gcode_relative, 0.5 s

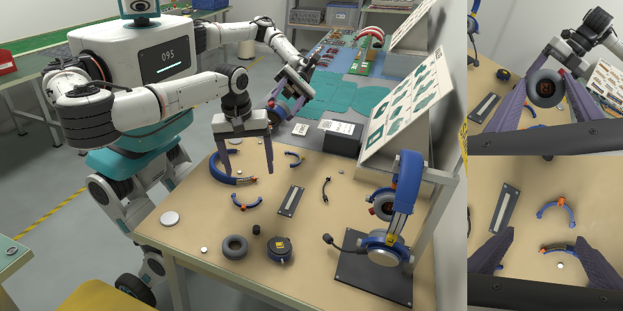R 438 -54 102, 12 14 -98, -91 -39 -16, 101. L 448 113 215, 12 -99 -10, -76 -16 63, 61. Base. Camera 746 -636 592, -43 71 -56, 86 52 -1

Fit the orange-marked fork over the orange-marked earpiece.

T1 G91 G1 X-3.1 Y-7.4 Z-42.3 A-6.8 B5.4 C-5.4 S100.9
T2 G91 G1 X-36.1 Y-3.3 Z59.9 A-22.2 B-11.8 C11.0 S44.3
